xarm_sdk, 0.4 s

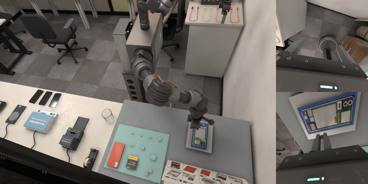R 445 -494 65, -1 0 -100, -3 -100 0, 11. L 560 303 301, 0 0 -100, 0 -100 0, 110. Base. Camera 364 -984 1128, -26 52 -81, 96 25 -14
right.set_servo_cartesian([444.9, -494.3, 64.6, 179.8, 0.3, -1.5])
right.set_gripper_position(87)
left.set_servo_cartesian([560.0, 303.2, 301.5, -180.0, -0.1, 0.0])
left.set_gripper_position(850)
base.move(0.0, 0.0, 0.0)

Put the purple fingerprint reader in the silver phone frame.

right.set_servo_cartesian([499.6, -474.2, 51.4, 179.9, -0.2, -1.3])
right.set_gripper_position(71)
base.move(0.1, 0.0, 0.0)
